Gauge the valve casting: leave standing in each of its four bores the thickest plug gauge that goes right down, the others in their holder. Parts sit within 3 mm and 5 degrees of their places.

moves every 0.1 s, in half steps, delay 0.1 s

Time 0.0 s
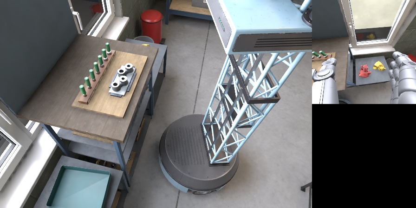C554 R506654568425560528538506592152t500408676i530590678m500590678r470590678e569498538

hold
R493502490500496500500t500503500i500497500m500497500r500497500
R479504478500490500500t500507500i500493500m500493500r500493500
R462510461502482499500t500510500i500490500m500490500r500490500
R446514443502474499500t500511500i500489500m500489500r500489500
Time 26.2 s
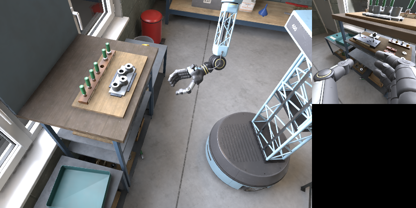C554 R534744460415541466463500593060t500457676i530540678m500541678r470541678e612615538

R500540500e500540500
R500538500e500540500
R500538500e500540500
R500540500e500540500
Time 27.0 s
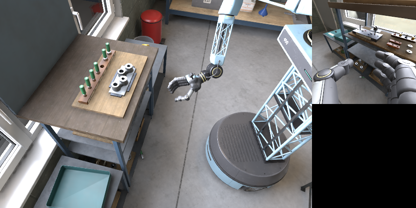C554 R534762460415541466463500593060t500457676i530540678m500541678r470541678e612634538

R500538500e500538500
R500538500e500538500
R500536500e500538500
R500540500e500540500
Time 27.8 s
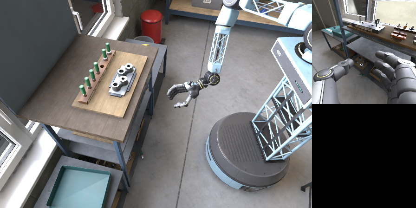C554 R534778460415541466463500593060t500457676i530540678m500541678r470541678e612650538

R500536500e500538500
R500540500e500540500
R500542500e500542500
R500542500e500542500
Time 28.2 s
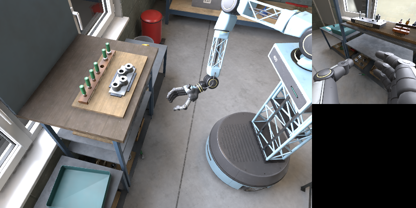C554 R534787460415541466463500593060t500457676i530540678m500541678r470541678e612659539

R500540500e500542500
R500540500e500542500
R500538500e500540500
R500532500e501534502
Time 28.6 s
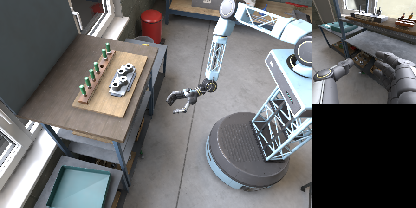C554 R534795460415541466463500593060t500457676i530540678m500541678r470541678e612665539

R500526500e501528502
R500520500e501522502
R500512500e500514500
R500506500
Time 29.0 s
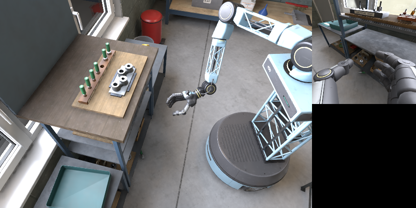C554 R534800460415541466463500593060t500457676i530540678m500541678r470541678e613672539

hold
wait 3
R502502499
R500502497
R500502493499498498500
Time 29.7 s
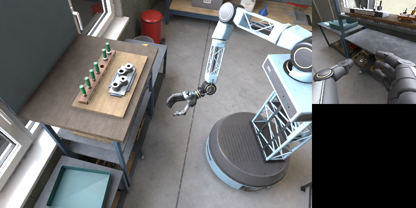C554 R534800460415541466463500593060t500457676i530540678m500541678r470541678e613672539

R499504488496496498500
R501506484494496495500
R500508480492496493500
R500508476492496493500
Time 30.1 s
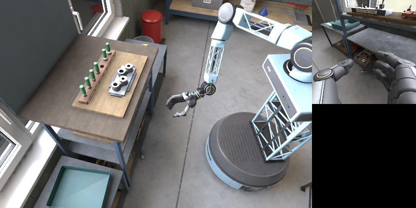C554 R534801457417542463461504592060t500457676i530540678m500541678r470541678e612672538

R502512472491494491500e478500487
R502514469490492490500
R502514466492492489500
R506516464491492487500
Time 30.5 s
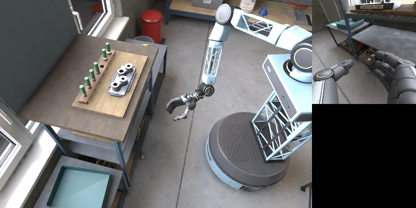C554 R534804451422544456457513589060t500457676i530540678m500541678r470541678e608673536

R506518461489492485500
R508520460488492484500e470500480
R508520457489490481500
R511522457489490478500
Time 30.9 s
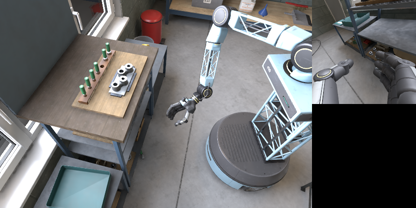C554 R537809441431550447454527585060t500457676i530540678m500541678r470541678e601673531

R513524456491490477500
R514526458492490476500
R515528457494492475500e459496468
R518530457493492473500e461500467
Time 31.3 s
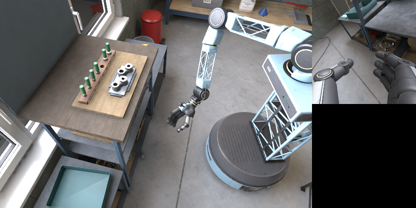C554 R539814432443556440454539580060t500457676i530540678m500541678r470541678e597673528

R519530459494492472500
R520532463498492470500
R521534465500494470500
R521534467502496469500
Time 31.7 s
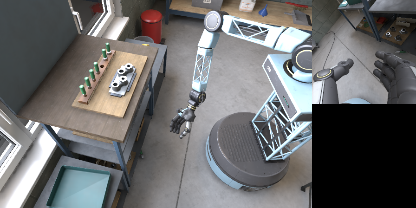C554 R544821424459564435460551576060t500457676i530540678m500541678r470541678e589674521

R522534472505496469500
R521534475508496470500
R519536479510498470500
R517536485513500471500
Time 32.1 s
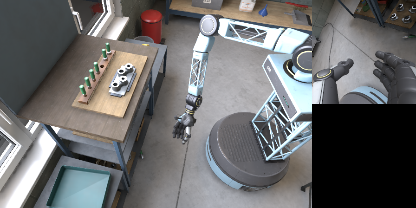C554 R549829418476574437470556577060t500457676i530540678m500541678r470541678e581674513

R516534488516502471500
R513534491519504471500e463500450
R509534496521506475500
R504532499521508477500
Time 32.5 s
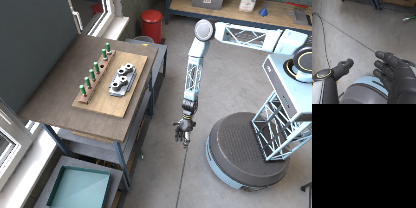C554 R553837416491584447484551584060t500457676i530540678m500541678r470541678e573674502

R501530502523508481500
R496528505526510481500e462498438
R490526507527512486500e469498448
R485522511527514490500e472500448
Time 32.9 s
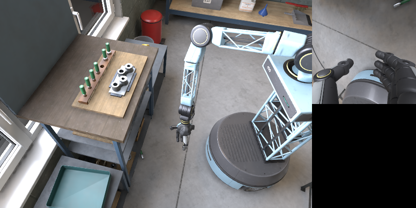C554 R553844417501593465498535593060t500457676i530540678m500541678r470541678e565674489

R481520511529514492500e474498447
R477516509529514496500e477500448
R474516509529516499500e478502447
R470512510528518502500e479504444
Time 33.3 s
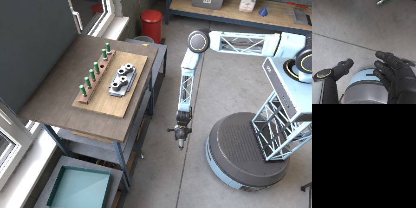C554 R549848420502598482508518598060t500457676i530540678m500541678r470541678e561674481

R467510509526518506500e481506447
R464506509526518508500e483504450
R463502507524518510500e485504452
R461498504523518511500e485500449
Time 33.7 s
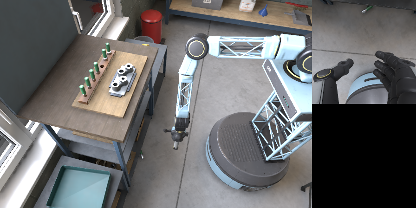C554 R541850422497600503523498597060t500457676i530540678m500541678r470541678e556675467

R458498503521518515500e489506454
R458496501520518517500e491506457
R459492498517518517500e491504457
R458490496516516518500e490502453
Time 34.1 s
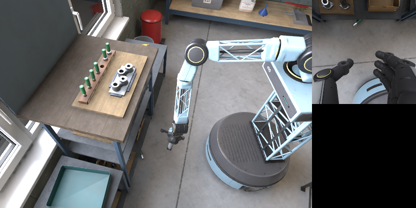C554 R531849423487597518537488592060t500457676i530540678m500541678r470541678e554676457

R459488495514514519500e491502454
R461488494513516521500e494504462
R460486492511514522500e496504464
R463486490508512521500e496504464
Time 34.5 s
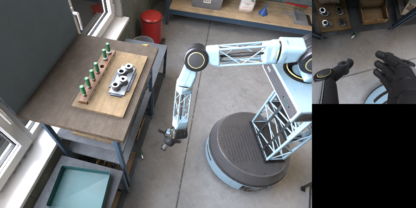C554 R523846422477593528548486586060t500457676i530540678m500541678r470541678e553676451

R466484490507512520500e496502468
R466484490507512520500e498504470
R467486489506510518500e498504470
R472486488503510518500e497502472
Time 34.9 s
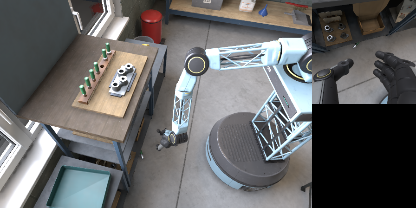C554 R514842420466587535558490581060t500457676i530540678m500541678r470541678e552677442

R476484488503508518500
R479486491503506515500
R481488491502506513500
R483490490501506512500
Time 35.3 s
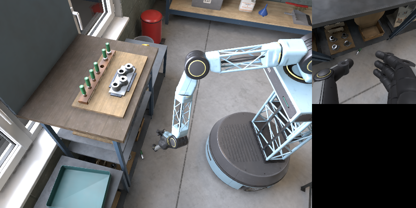C554 R509839418458582539564496577060t500457676i530540678m500541678r470541678e552678438

R486490491500504510500e499500481
R488492494501502509500
R490494497502502506500
R495496496501502504500
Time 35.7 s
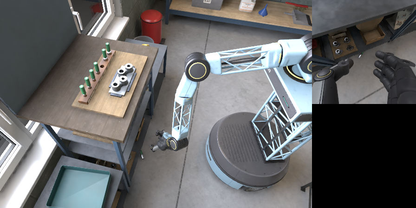C554 R507838416454579541566499575060t500457676i530540678m500541678r470541678e551678435

R498498497
hold
hold
hold
R500506500
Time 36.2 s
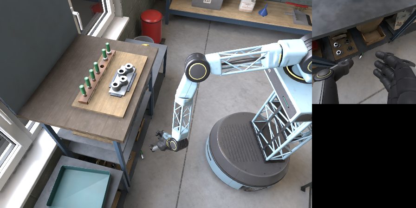C554 R506837416454579541566500575060t500457676i530540678m500541678r470541678e552678435

R500514500e500514500
R500522500e500522500
R501530502e498530501
R500536500e498536501
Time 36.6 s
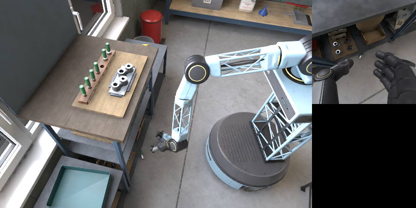C554 R506842416454579541566500575060t500457676i530540678m500541678r470541678e552682435

R502544499e500544500
R500548500e502548499
R500552500e503552498
R500546500e502544499
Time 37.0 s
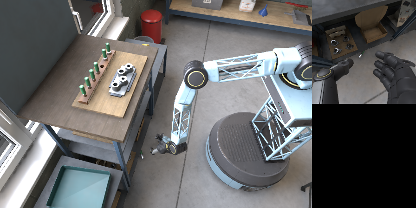C554 R506853416454579541566500575060t500457676i530540678m500541678r470541678e552693435

R500538500e500538500
R500538500e500538500
R500538500e500538500
R500536500e498536501
